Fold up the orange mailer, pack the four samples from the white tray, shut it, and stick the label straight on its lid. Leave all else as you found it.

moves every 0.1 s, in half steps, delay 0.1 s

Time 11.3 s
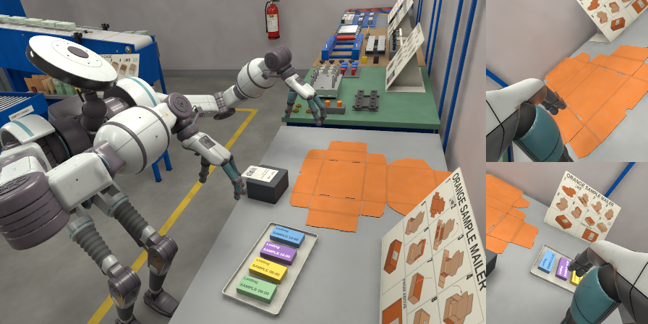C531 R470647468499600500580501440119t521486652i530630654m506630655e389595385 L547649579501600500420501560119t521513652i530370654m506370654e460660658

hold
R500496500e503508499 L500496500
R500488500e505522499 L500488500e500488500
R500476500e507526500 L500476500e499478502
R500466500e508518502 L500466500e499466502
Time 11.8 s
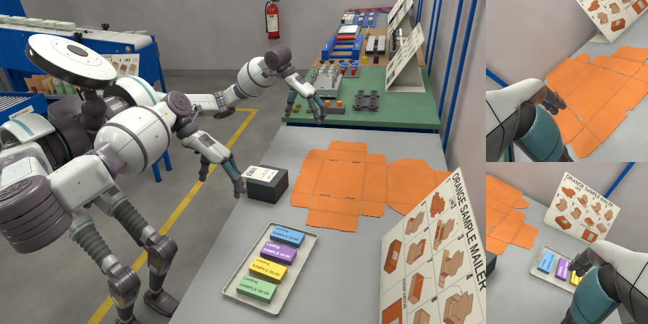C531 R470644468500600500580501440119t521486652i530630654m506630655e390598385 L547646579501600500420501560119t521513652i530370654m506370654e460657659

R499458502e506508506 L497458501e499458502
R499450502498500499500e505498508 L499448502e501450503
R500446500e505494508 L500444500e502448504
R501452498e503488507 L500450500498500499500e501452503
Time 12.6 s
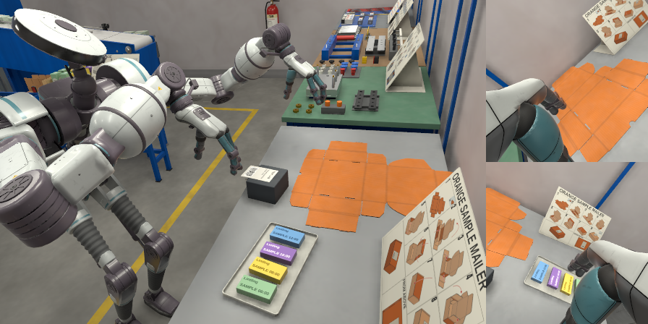C531 R470624468500600500580500440119t521486652i530630654m506630655e391595387 L547626579501600499420501560119t521513652i530370654m506370654e460638659

R500456500e499478506 L500456500e500456500
R500454500e499476506 L500456500e500454500
R500454500e500476507 L500454500e499452502
R500454500e499476509 L500452500e499452502
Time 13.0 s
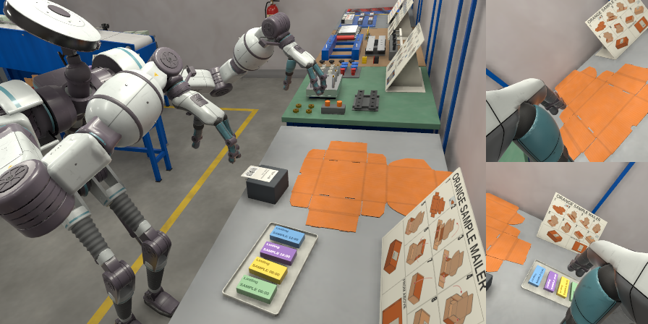C531 R470614468500600500580500440119t521486652i530630654m506630655e391590389 L547616579501600499420501560119t521513652i530370654m506370654e460627660

R500454500e498474508 L500452500e500452500
R500458500e496474507 L500456500e497456501
R500456500e497476510 L500456500e497454501
R500456500e496476511 L500456500e497454501
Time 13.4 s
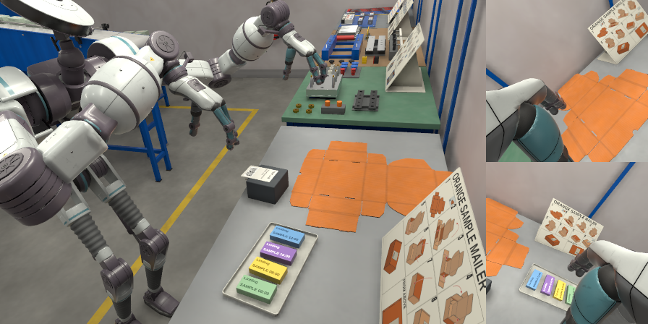C531 R470604468500600500580500440119t521486652i530630654m506630655e390584391 L547606579501600499420501560119t521513652i530370654m506370654e460617660

R500458500e495480513 L500458500e496452502
R500464500e493486512 L500464500e495456501
R500474500e490490513 L500472500e492462502
R500488500e492504514 L501486498e493472500
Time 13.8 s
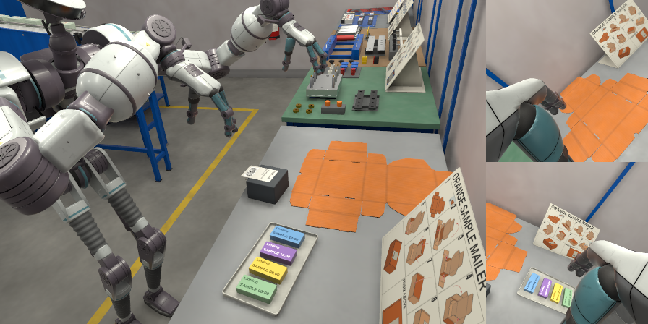C531 R470596468500600500580500440119t521486652i530630654m506630655e389581394 L547598579501600499420501560119t521513652i530370654m506370654e459608660

R500500500e499522513 L501498498502500501500e497486501
R501504498502500501500e504524509 L500506500
R503500499
hold
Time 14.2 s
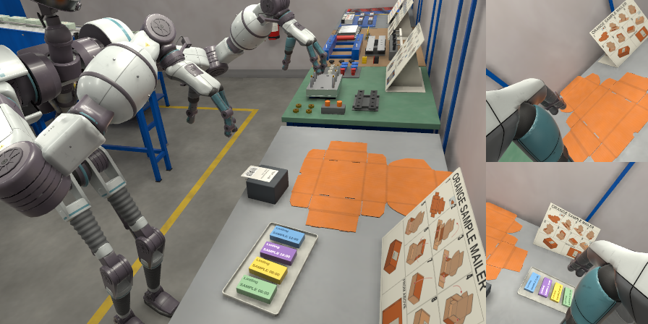C531 R470597468499600501580501440119t521486652i530630654m506630655e389585395 L547599579500600500420500560119t521513652i530370654m506370654e458606660

L500494500
hold
B499501501
B498504502
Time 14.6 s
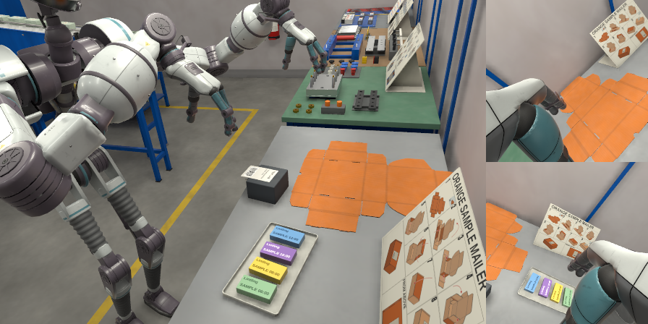C531 R470596469499600501580501441119t521486652i530630654m506630655e389584396 L547598579500600500420500560119t521513652i530370654m506370654e458606660

B497508503
B496512505
B495515507
B494518508
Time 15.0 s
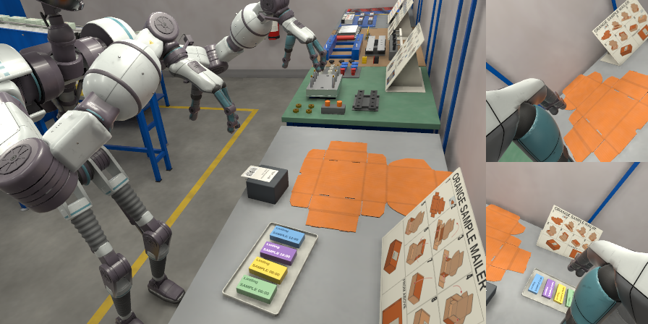C531 R472596475499600501581501442119t521486652i530630654m506630655e392584401 L548598587500600500419500558119t521513652i530370654m506370654e458606667

B492521509
B491524510
B490527512
B489530513
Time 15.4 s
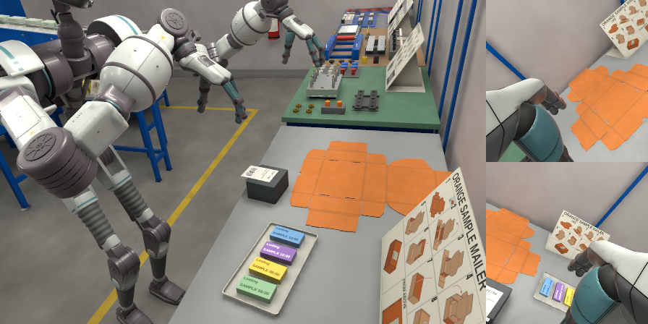C531 R477596489499600501583501444119t521486652i530630654m506630655e400584413 L549598603500600500417500556119t521513652i530370654m506370654e457606681

B488532514
B487533515
B487535516
B486536516
